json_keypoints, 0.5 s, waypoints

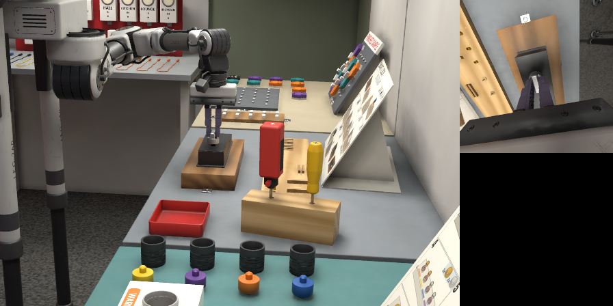R 545 119 978, 1 1 -100, -100 0 -1, 11. Base. Camera 719 -1506 1405, -8 96 -28, 100 9 2
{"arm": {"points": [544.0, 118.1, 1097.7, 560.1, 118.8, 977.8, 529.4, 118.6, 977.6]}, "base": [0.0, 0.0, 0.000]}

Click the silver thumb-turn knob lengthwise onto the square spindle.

{"arm": {"points": [544.0, 118.1, 1081.7, 554.9, 118.6, 961.8, 534.6, 118.7, 961.7]}, "base": [-0.2, -0.2, 0.000]}
